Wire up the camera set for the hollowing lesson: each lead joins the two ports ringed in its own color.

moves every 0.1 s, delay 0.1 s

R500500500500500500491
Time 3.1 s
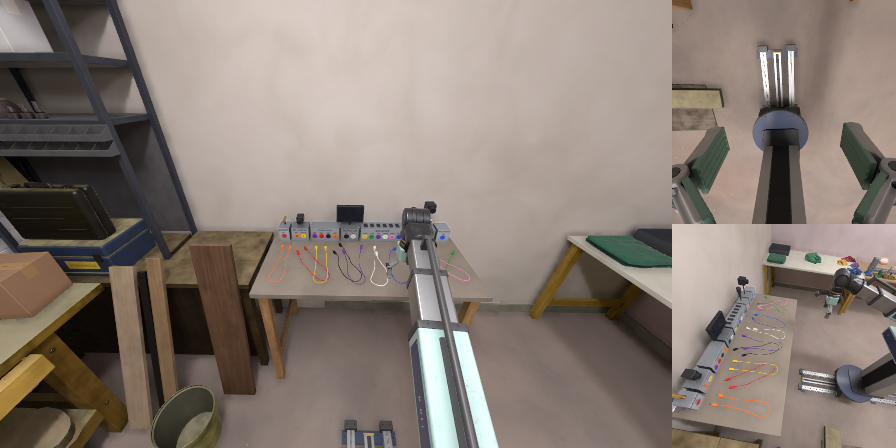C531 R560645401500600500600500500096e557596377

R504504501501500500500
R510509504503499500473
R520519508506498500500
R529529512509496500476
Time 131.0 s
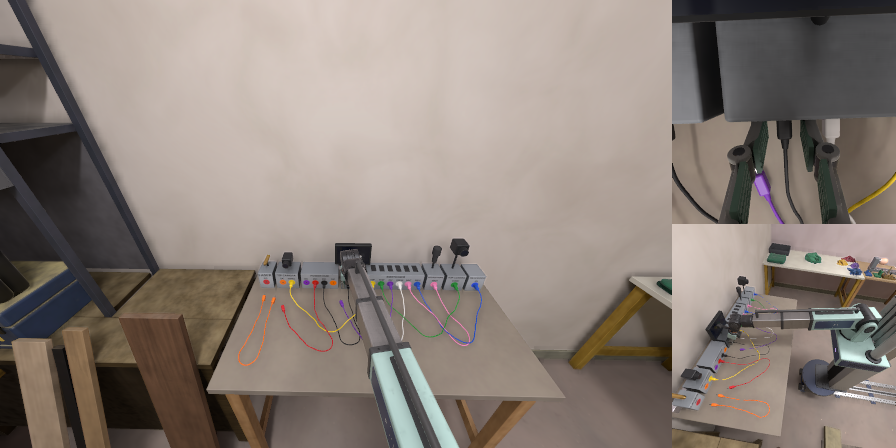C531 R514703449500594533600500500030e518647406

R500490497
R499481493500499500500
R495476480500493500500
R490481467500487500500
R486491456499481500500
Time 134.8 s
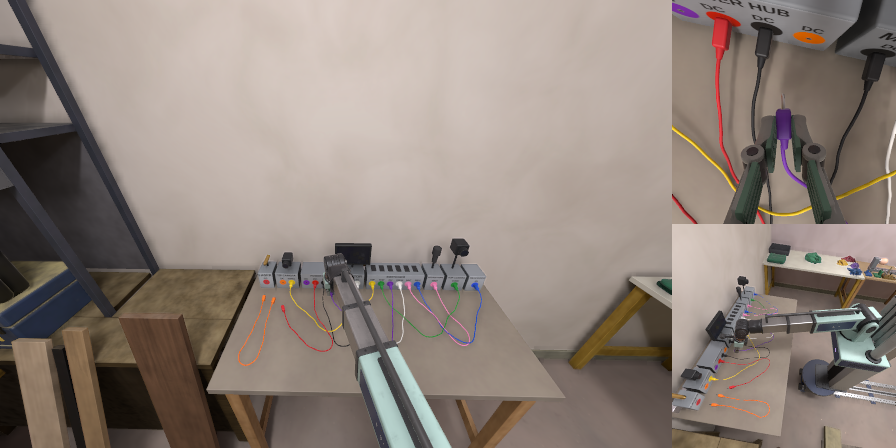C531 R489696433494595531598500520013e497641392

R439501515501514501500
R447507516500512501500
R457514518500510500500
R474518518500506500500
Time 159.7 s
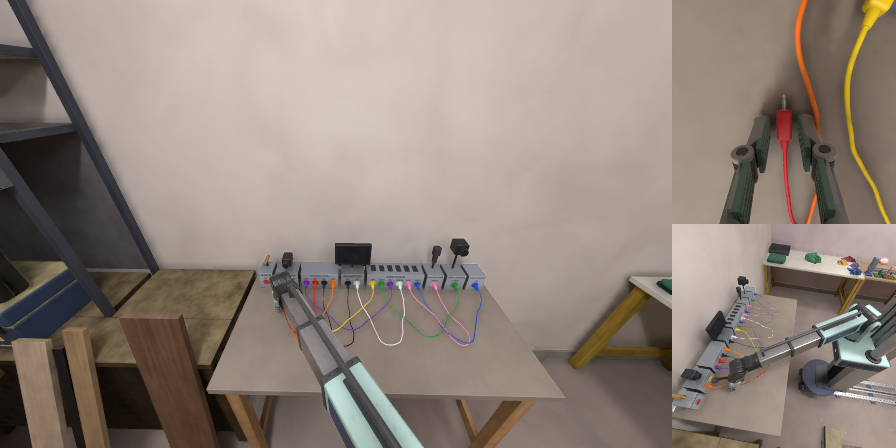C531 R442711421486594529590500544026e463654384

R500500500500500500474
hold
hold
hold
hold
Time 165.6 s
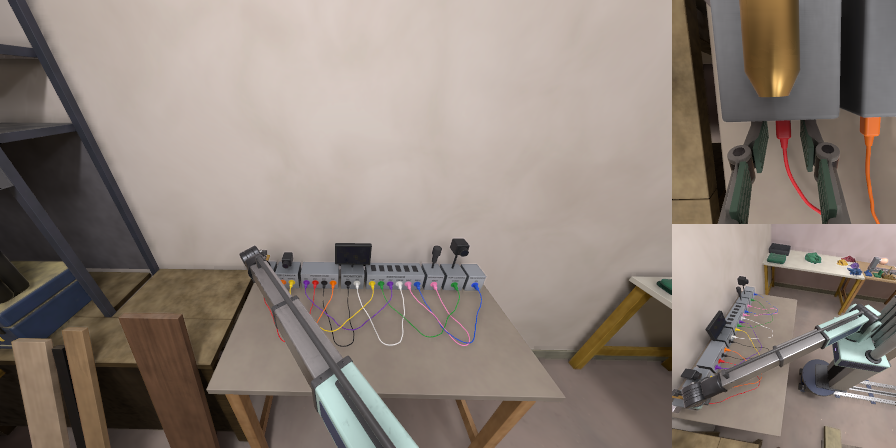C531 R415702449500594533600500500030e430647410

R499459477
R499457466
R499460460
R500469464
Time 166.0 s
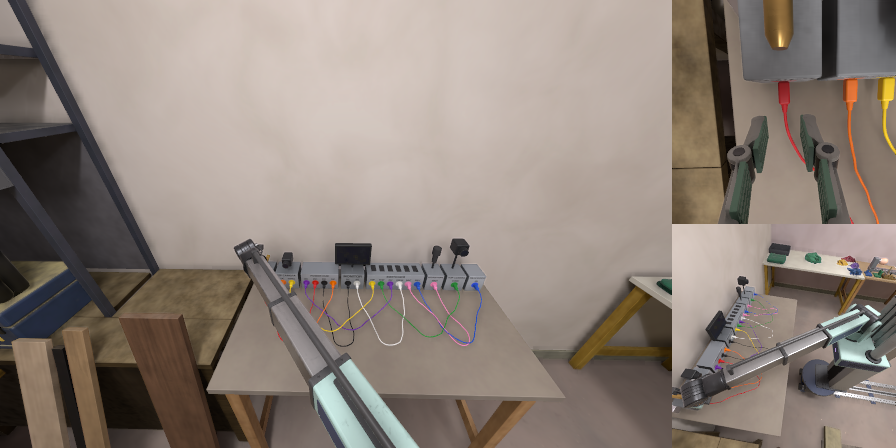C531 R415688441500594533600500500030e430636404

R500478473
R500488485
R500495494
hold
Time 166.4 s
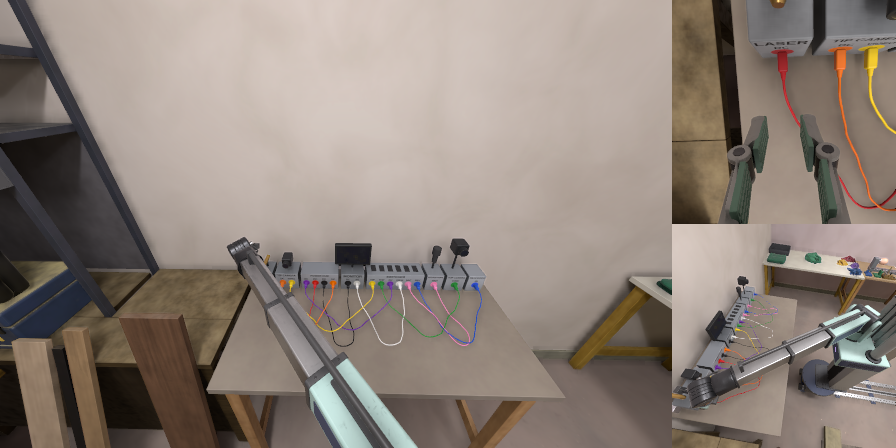C531 R415681432500594533600500500030e431628394

hold
hold
hold
hold
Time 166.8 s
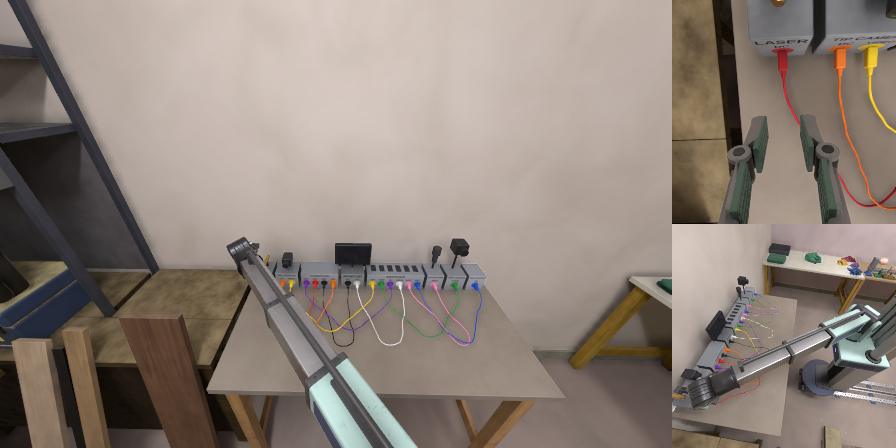C531 R415680432500594533600500500030e431628394

hold
hold
hold
hold
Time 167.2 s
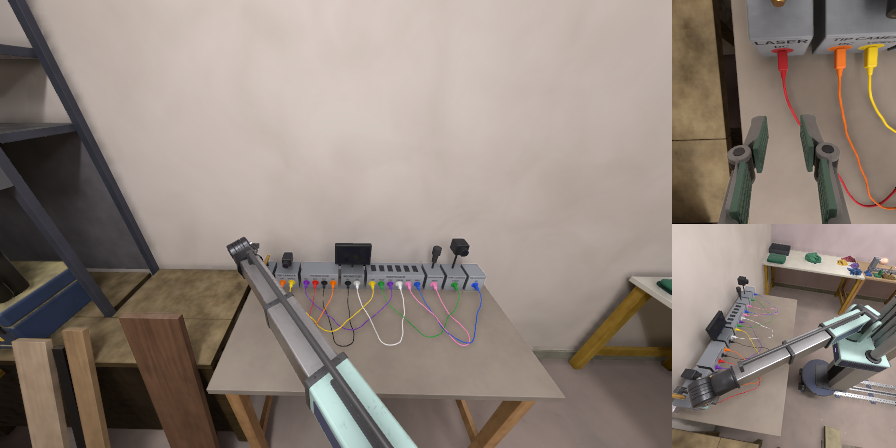C531 R415680432500594533600500500030e431628394

done
